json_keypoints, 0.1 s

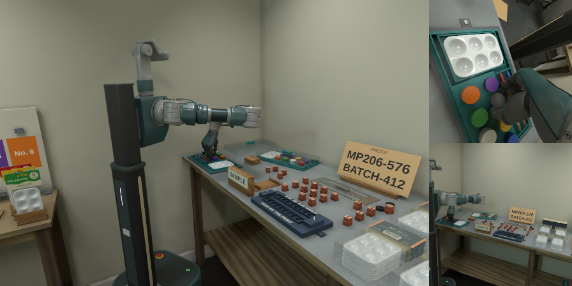R 387 -130 43, 28 16 -95, -96 -4 -29, 16, tips 15 25 125, 15 68 125, 7 44 70, -10 40 62, -21 40 56. Base. Camera -798 -968 488, 79 55 -25, 56 -83 -4
{"arm": {"points": [353.0, -149.1, 156.1, 403.9, -128.9, 47.8, 369.9, -130.2, 37.5], "thumb": [15.2, 25.4, 124.6], "index": [14.9, 68.4, 125.5], "middle": [6.6, 43.6, 69.7], "ring": [-9.8, 40.1, 61.7], "little": [-21.0, 40.1, 55.8]}, "base": [0.0, 0.0, 0.000]}

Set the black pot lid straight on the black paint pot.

{"arm": {"points": [354.5, -146.3, 163.9, 397.5, -128.7, 52.8, 377.5, -129.6, 46.9], "thumb": [16.0, 34.4, 122.5], "index": [16.0, 59.4, 123.2], "middle": [6.6, 43.6, 67.8], "ring": [-9.9, 40.1, 59.1], "little": [-21.0, 39.8, 54.4]}, "base": [-0.1, 0.0, 0.000]}
